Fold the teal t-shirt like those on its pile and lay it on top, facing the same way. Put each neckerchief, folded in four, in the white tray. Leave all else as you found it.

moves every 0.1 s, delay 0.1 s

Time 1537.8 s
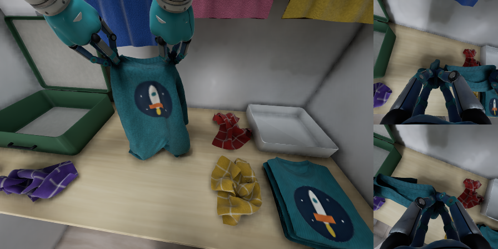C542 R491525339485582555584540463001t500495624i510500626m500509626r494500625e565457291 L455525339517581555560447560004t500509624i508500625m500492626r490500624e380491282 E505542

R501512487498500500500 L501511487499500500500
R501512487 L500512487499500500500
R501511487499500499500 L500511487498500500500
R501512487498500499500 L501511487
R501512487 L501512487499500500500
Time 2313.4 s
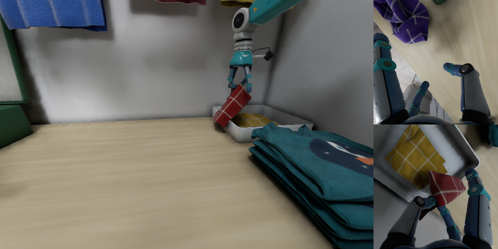C522 R553516386503600500401503486000t500497621i575500622m500510621r425500622e580446322 L397515279500600500459500591043t500529623i596500608m500472623r404500608e368451213 E475522

R505500500
hold
hold
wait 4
R503500499
R505503500
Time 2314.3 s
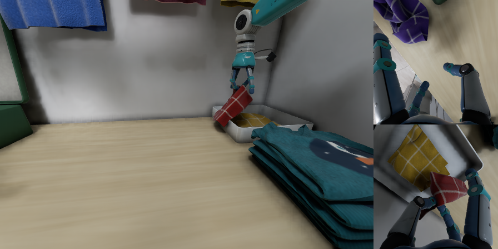C522 R555517386504600500401504486000t500497621i575500622m500510621r425500622e582446321 L397515279500600500459500591043t500529623i596500608m500472623r404500608e368451213 E475522

R508506500
R509508501
R511511501500500499500
R511512501
R512512500500500499500
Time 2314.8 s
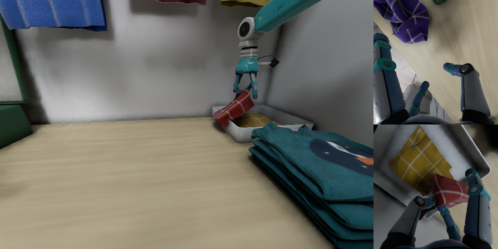C522 R560522387505600500401505486000t500497621i575500622m500510621r425500622e583449322 L397515279500600500459500591043t500529623i596500608m500472623r404500608e368451213 E475522

R512512500
R512512501
R511512501501500499500
R511512501
R512511500
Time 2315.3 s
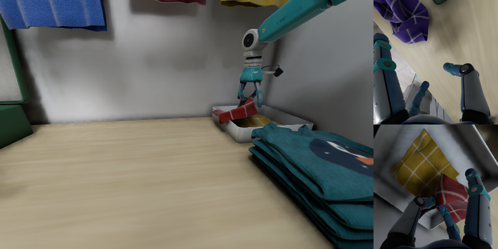C522 R566529388506600501401506486000t500497621i575500622m500510621r425500622e586452322 L397515279500600500459500591043t500529623i596500608m500472623r404500608e368451213 E475522

R511511501
R509509501500500499500
R507507500
R505505499
hold
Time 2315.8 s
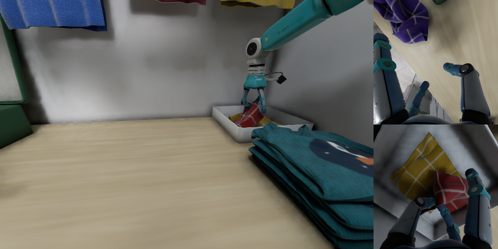C522 R571535389507600501401507486000t500497621i575500622m500510621r425500622e587456323 L397515279500600500459500591043t500529623i596500608m500472623r404500608e368451213 E475522

hold
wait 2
R501499500
hold
hold
R500498499
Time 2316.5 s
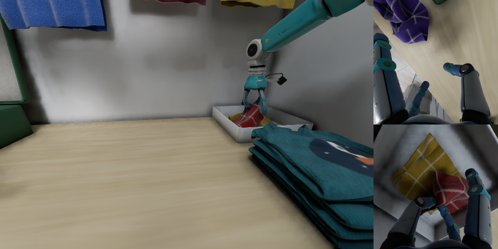C522 R571536389507600501401507486000t500497621i575500622m500510621r425500622e587457323 L397515279500600500459500591043t500529623i596500608m500472623r404500608e368451213 E475522

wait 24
R502500499
R505502500
R508503500
R509504501
R510505501
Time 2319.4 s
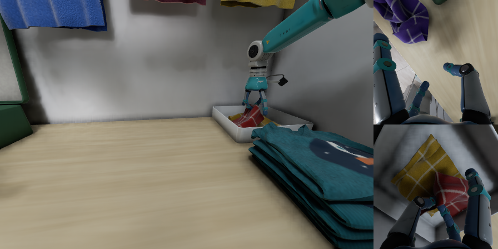C522 R573537389507600501401507486000t500497621i575500622m500510621r425500622e588458323 L397515279500600500459500591043t500529623i596500608m500472623r404500608e368451213 E475522

R511507501
R512507501
R512507501
R512508500
R511507500
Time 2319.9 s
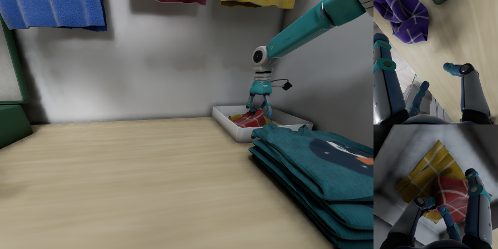C522 R579541390507600500401507486000t500497621i575500622m500510621r425500622e589461323 L397515279500600500459500591043t500529623i596500608m500472623r404500608e368451213 E475522

R510507501
R509506501
R507504500
R505503500
hold
